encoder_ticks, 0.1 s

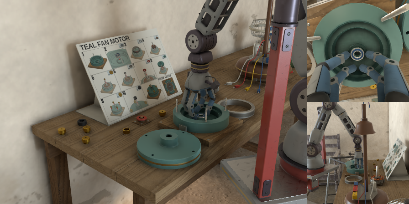R joints -27 20 131 0 29 -83, 672 184 47, 1 0 -100, -35 94 0, 37, tips 18 -27 146, 18 27 146, -18 11 143, -18 -12 143. Torso joints 298. Base. Camera -348 608 530, 90 -23 -38, -26 -97 0
1739,2271,3534,2049,2382,1102,37,18,-27,146,18,27,146,-18,11,143,-18,-12,143,298,0,0,2048

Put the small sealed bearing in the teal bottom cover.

1738,2254,3530,2047,2403,1104,49,18,-31,146,18,32,146,-18,27,146,-18,-27,146,298,0,0,2048
